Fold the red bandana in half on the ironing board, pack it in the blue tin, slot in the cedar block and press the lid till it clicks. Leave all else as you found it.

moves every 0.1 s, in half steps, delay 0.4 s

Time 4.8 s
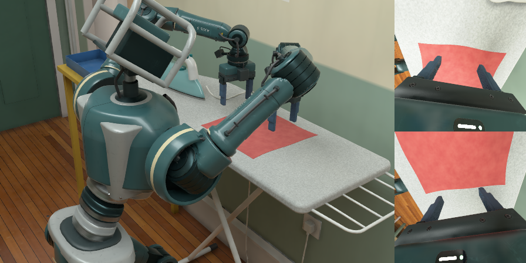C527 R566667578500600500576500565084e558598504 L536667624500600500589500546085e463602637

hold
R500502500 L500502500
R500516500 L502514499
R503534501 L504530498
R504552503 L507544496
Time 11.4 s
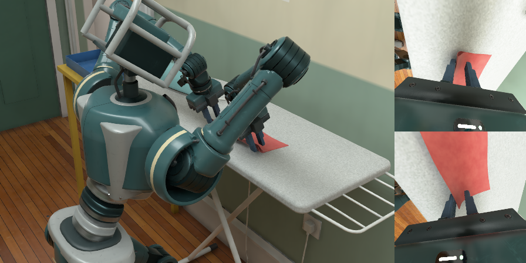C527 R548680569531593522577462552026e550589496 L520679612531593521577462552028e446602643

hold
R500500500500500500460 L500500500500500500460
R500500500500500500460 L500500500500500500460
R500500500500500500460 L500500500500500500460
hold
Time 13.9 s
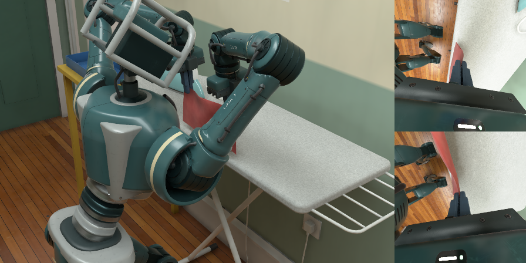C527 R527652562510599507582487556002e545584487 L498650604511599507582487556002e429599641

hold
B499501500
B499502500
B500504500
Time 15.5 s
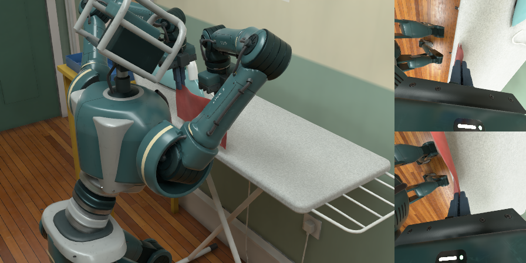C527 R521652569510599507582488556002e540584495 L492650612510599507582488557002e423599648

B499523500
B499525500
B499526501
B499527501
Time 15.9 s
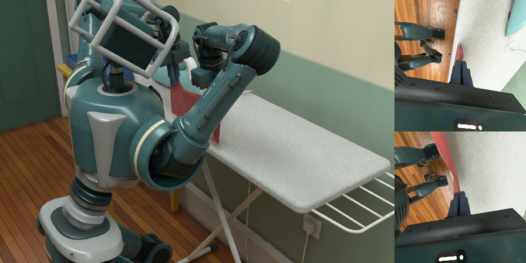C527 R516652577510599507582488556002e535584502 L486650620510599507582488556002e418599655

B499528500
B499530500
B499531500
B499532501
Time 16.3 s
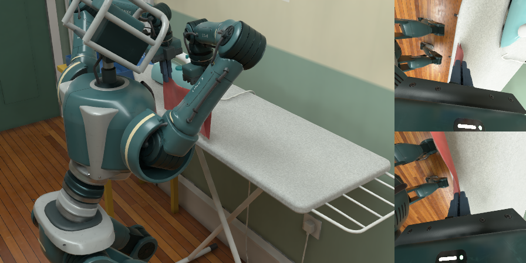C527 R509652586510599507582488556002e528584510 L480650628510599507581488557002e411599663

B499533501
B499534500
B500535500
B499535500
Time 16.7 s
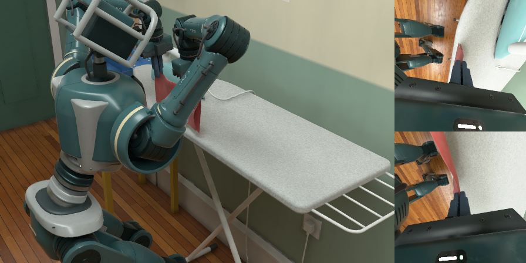C527 R502652596510599507582488556002e521584520 L472650639510599507581488557002e404599673

B499536501
B499537500
B499538500
B499539500
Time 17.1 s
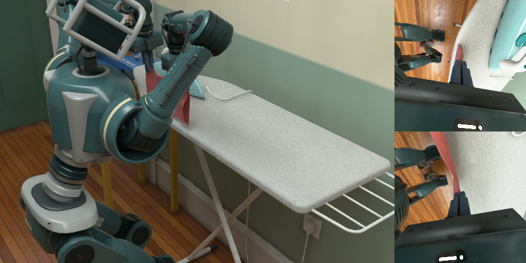C527 R494652607510599507582488556002e512584532 L464650649510599507581488557002e395599685

B499539501
B499539501
B499540501
B499541500
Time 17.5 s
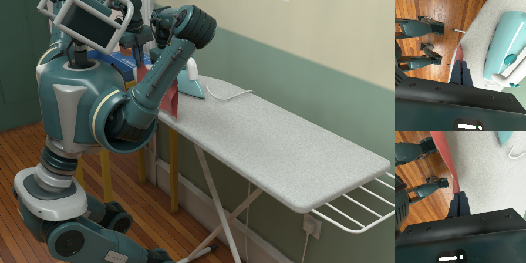C527 R483652621510599507582488556002e503584545 L454650664510599507581488557002e386599698

B498541500
B498541500
B499541501
B499541501
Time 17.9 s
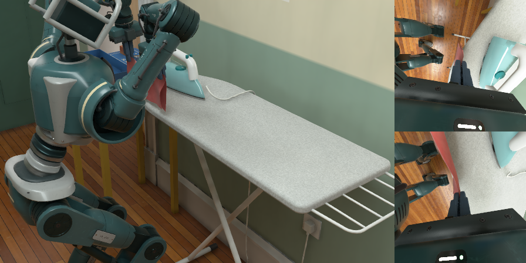C527 R473652635510599507581488557002e493584559 L443650678510599507581488557002e375599712

B499542501
B499542500
B499542500
B499541500
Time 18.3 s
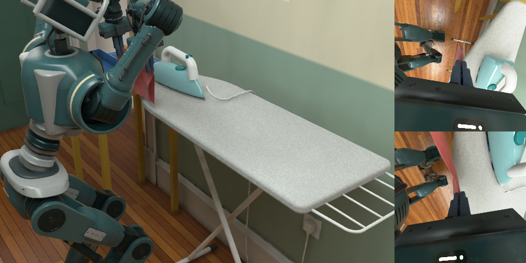C527 R462652650510599507581488557002e482584573 L432650692510599507581488557002e364599726

B499541501
B499541501
B498541500
B498541500
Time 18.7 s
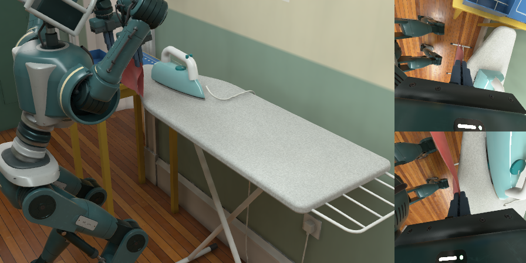C527 R453652662510599507581488557002e472584588 L423650705510599507581488557002e353599740

R499500498 B499541500
B499540501
B499539501
B499538501
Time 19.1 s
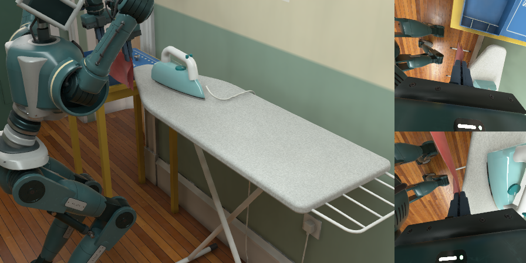C527 R441652678510599507581488557002e461584602 L411650721510599507581488557002e343599754

B499538500
B499538500
B499537500
B499536500
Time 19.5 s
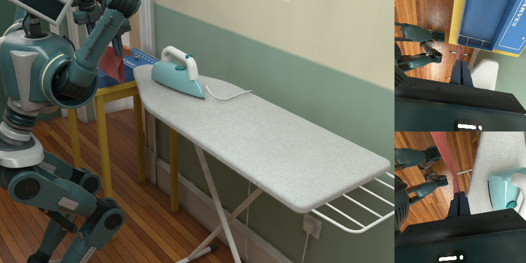C527 R430652692510599507581488557002e451584616 L400650735510599507581488557002e332599768

B499535500
B499534501
B499533501
B499532500
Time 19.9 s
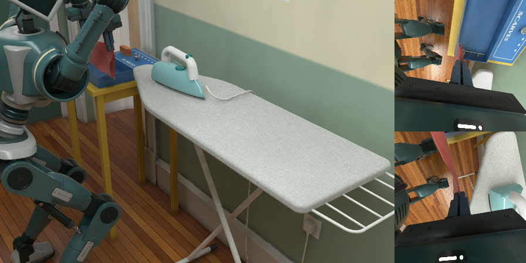C527 R421652705510599507581488557002e441584629 L391650748510599507581488557002e322599781

B499531500
B499530501
B499529501
B499528500
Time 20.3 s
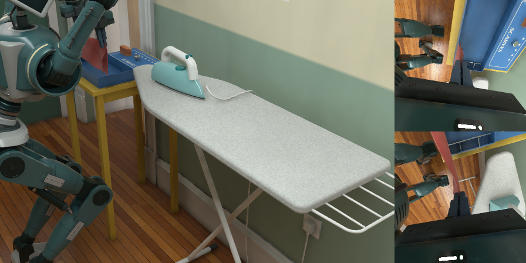C527 R412652717510599507581488557002e432584641 L382650759510599507581488558002e313599793

B499527500
B499525500
B500524500
B500523500
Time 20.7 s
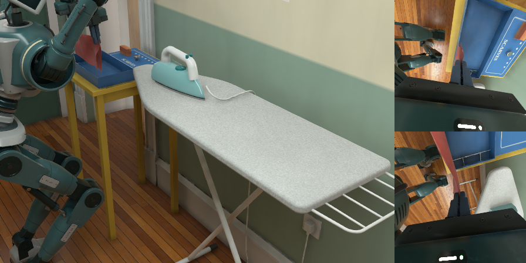C527 R404652727510599507581488557002e424584652 L374650770510599507581488558002e305599803

B499522500
B499520501
B499518501
B500517500
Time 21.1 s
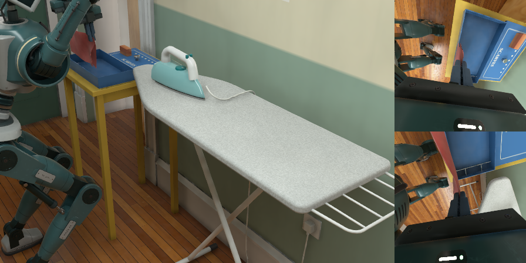C527 R397652736510599507581488557002e417584661 L367650778510599507581488558002e298599812

B500516500
B500514500
B499512500
B499511500
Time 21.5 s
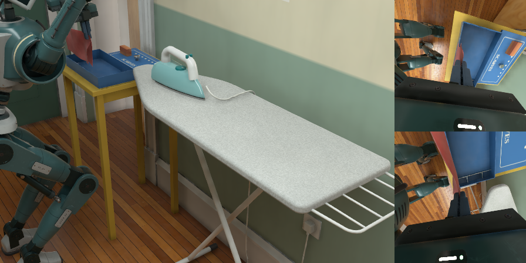C527 R392652743510599507581488557002e412584668 L362650785510599507581488558002e293599819

R500500500 B500510500
B500508500
B500506500
B500505500
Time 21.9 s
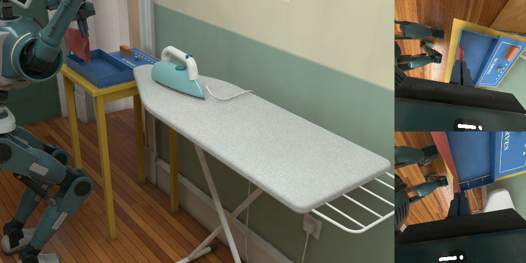C527 R389652747510599507581488557002e408584673 L359650790510599507581488558002e289599824

hold
B500502500
hold
hold
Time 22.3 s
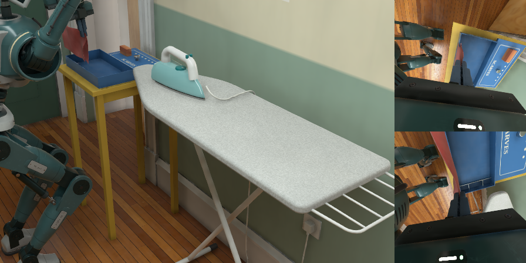C527 R387652750510599507581488557002e406584676 L357650792510599507581488558002e287599827

hold
hold
hold
hold
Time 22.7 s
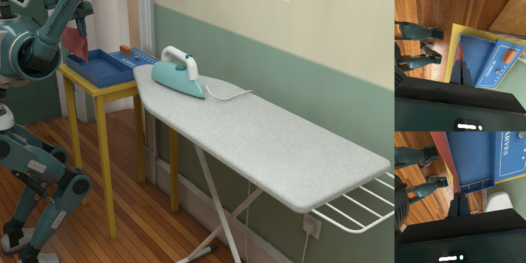C527 R386652751510599507581488557002e406584677 L356650793510599507581488558002e286599828

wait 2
R493522495499500503500 L495522496499500503500
R486546487497500504500 L491546491497500504500
R486570487496498505500 L490570490496500505500
R488582491497498506500e514512526 L492582493494500506500e517516514
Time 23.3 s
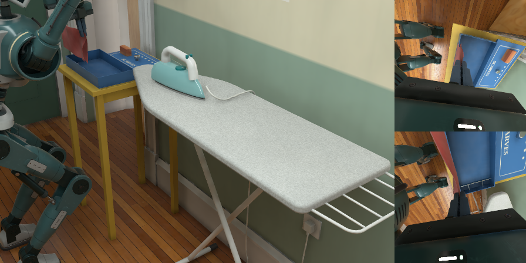C527 R386652751510599507581488557002e406584677 L356650793510599507581488558002e286599828

R504586503495500507500e519518535 L506584503493500508500
R523578517495500507500e526526543 L522576515495500507500
R541564530495500507500 L540562528496500505500
R554548537497500506500 L552548538496500505500
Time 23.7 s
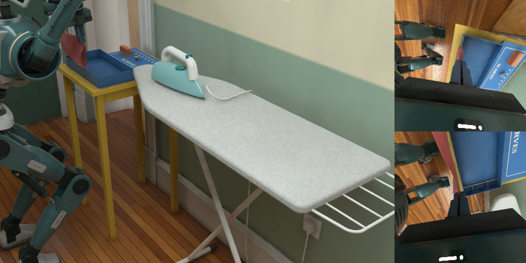C527 R384661749508600506581490558002e408586678 L355659791508600506581490558002e288602830

R555544538497500506500 L555544538495500507500
R551546536493500508500 L551548536493500508500
R545550533491500509500 L543552533492500511500
R540552528491500512500 L539552529491500512500
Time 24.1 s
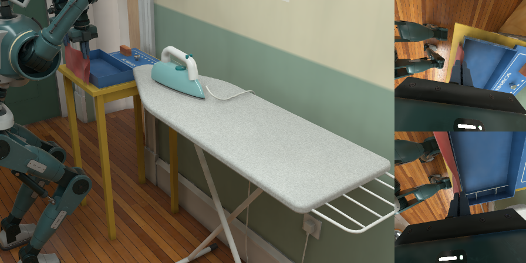C527 R388677752502600502581497558002e413591687 L359675795503600502581497558002e296605833

R539550526491500514500 L538548527491500514500
R539544526490500515500 L538544527491500514500e554526498
R540534528490500515500 L540536528489500513500e552526495
R539526529491500514500 L540526528491500512500
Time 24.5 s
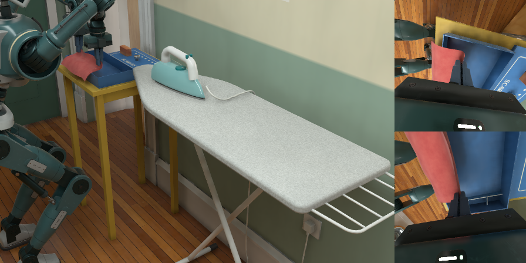C527 R399687760496600497581505558002e420601695 L370686803496600497581506558002e307611835

R534520525492500511500 L534520525492500511500
R526514518495500507520e500524525 L526514518495500507520
R515504510497500504500 L515504510497500504500
R505496504 L505496504
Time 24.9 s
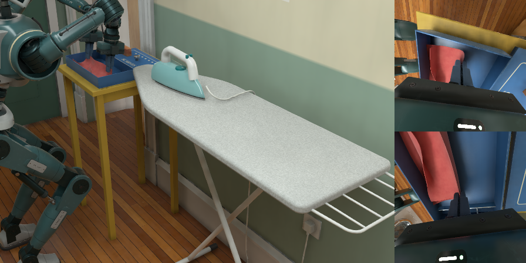C527 R408697765485598489580518557002e425613702 L379695808485598489580518557002e319617835

R500496500
hold
hold
hold
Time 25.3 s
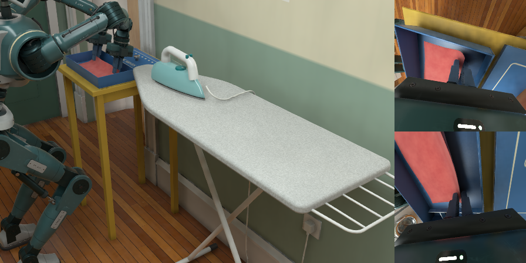C527 R413700770479597485578526557012e425619707 L384698813479597485578526556012e325622834

hold
R501490502503500494500 L503490501503500494500
R504478503509500486507 L504480503509500486507
R507458505515500478500 L507460505515500481500
R512444505519500476512 L512444509519502476511
R513440491516500480500 L519444515517510477500
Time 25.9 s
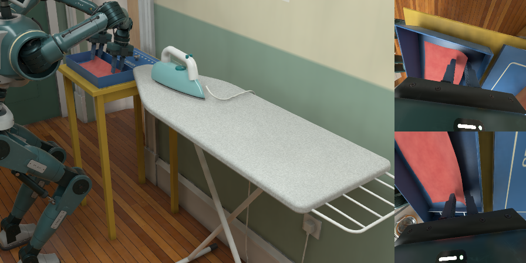C527 R413699770479597485578526557022e425619707 L384698813479597485579526556022e325622834

R513444470510500485505 L524454519511522483506
R512460455505500493500 L527474520507532492500
R509476445503500496505e500474441 L526490518505536497506e513500495
R509484441 L526500518504538498500e519504497
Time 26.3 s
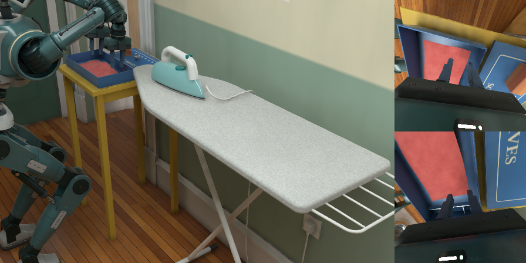C527 R415691771493600495581509558038e423610702 L386690814492600495581509558038e319616834

R507482442498500501504 L526500518502538499506e517508498
R507482442 L526500518502538499500
R508484439498500501505 L526500518502538499506
R508484439500500500500 L524500519504538498500
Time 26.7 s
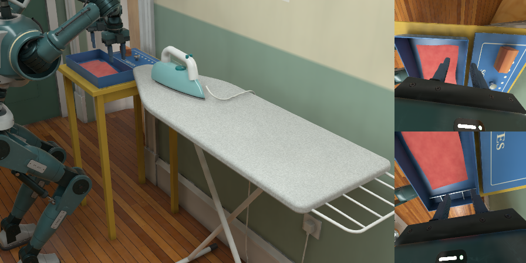C527 R417683762500600501581499558048e422603690 L391683818500600502592499540050e319614833

R507482442500500500505e511516433 L524498519504538498506
R507482442 L524498519504538500500
R509484441498500501505 L526498518504538500505
R507482442 L526500518502538499500
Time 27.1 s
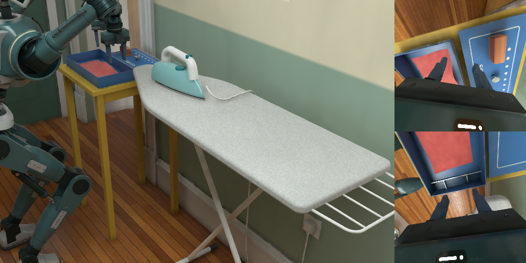C527 R419679749500600500581500558057e423601677 L397683822501600503599498512062e323616833

R507482442500500500504 L524500519502538499506
R509484441e496526434 L524498519504538498500
R508484439498500501505e499536435 L526498518504538498506
R506484440 L526498518504538498500
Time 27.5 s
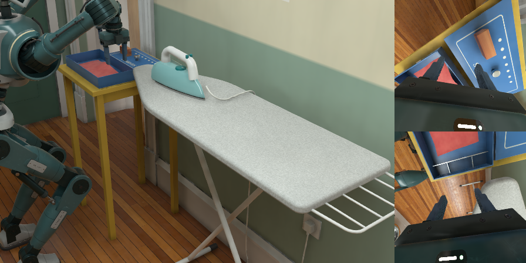C527 R421675736500600500581500558067e424604662 L402683826503600505599498483073e326618832

R507482442500500500505e491536441 L526500518502538499506
R507482442e489538442 L526498518502538499500
R509484441500500500505 L526498518504538498506
R509484441 L526500518504538500500
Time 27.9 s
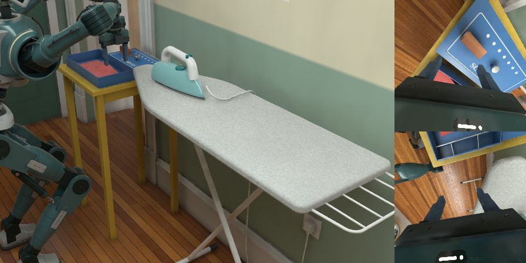C527 R422671723500600501581500558076e423609648 L407682829505600506590498456085e330621832

R508484443 L524498519504538500503
R506486451 L520500516502532499500
R504488461e492532477 L516500512502524499500
R502494478e499522489 L510500506502514499500
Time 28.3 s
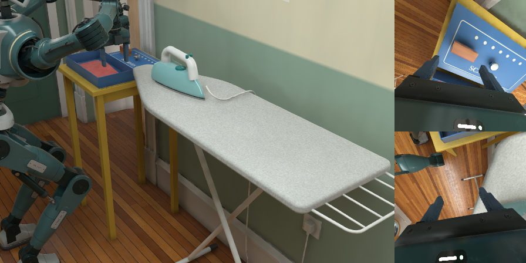C527 R424667710500600501581499558086e420617635 L413682833507600505574498433097e334624831

R501498493498500501503
L500500500
hold
hold
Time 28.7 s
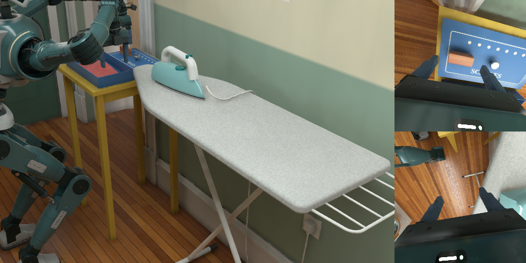C527 R425664700500600501581499559086e417625626 L417682837508600505556500417100e337626829

hold
L500508500500498500500
L501516497
L501526497500496500500
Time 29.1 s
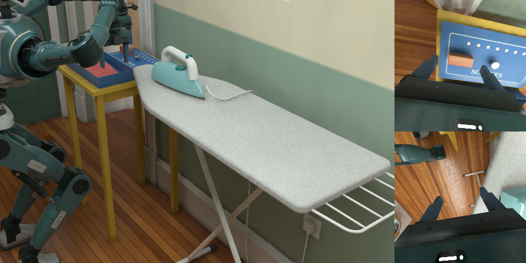C527 R426664699500600500581500559089e417626626 L417682837509599506554500416100e337626829

L501530497500496500500
L499532498500496500500
L499530498500496500500
L499526498500496500500e502504499
L501520497
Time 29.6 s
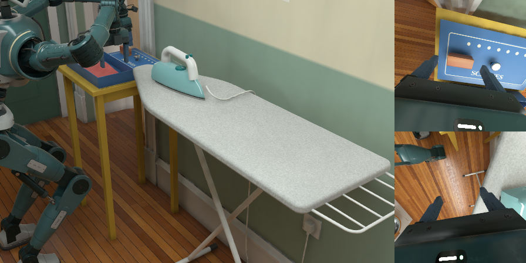C527 R426664699500600500581500559089e417626626 L418685836509599506556500417100e338627829

L501510497
hold
hold
L501500502500500500460
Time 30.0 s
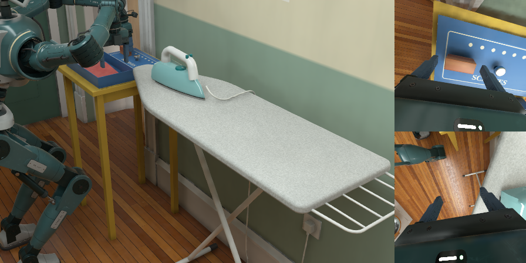C527 R426664699500600500581500559089e417626626 L417692836508599506558500419100e338630830

L500500500500500500460
L500500500500500500460
L500498500
hold
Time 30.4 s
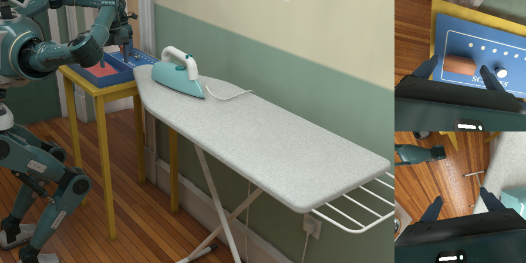C527 R426664699500600500581500559089e417626626 L418693836509599506558500419100e338630830

L500500500500500500460
L500500500500500500460
L500500500500500500460
L500500500500500500460
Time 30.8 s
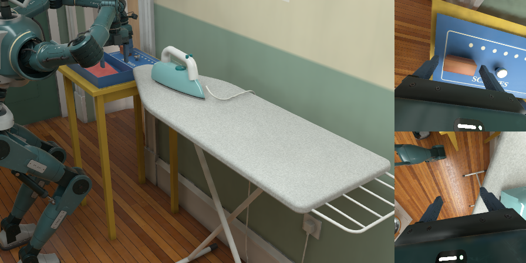C527 R426664699500600500581500559089e417626626 L418693836509599506558500419092e338630830

L500500500500500500490
L500500500500500500490
L500500500500500500490
hold
